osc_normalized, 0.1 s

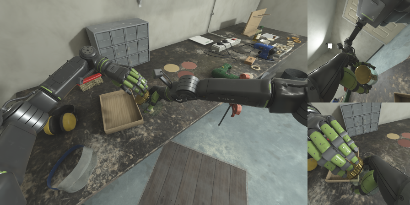R 498 109 149, -23 60 -77, 97 22 -13, 61, tips 15 8 124, 20 86 125, 4 84 125, -13 87 122, -28 90 109. L 497 149 214, 4 -60 -80, 52 69 -50, 86, tips 15 4 125, 21 -98 125, 4 -97 125, -13 -98 121, -28 -96 106. Camera 105 14 561, 70 11 -70, 15 -99 0

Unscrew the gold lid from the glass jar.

[0.000, 0.000, 0.000, 0.000, 0.000, 0.000, 0.03, 0.000, 0.000, 0.000, 0.000, 0.000, 0.000, 0.000, 0.000, 0.000, 0.000, 0.000, 0.000, 0.000, 0.000, 0.000, -0.001, 0.020, 0.016, -0.011, -0.062, -0.075, -0.79, 0.000, 0.000, 0.000, 0.000, 0.000, 0.000, 0.000, 0.000, 0.000, 0.000, 0.000, 0.000, 0.000, 0.000, 0.000]
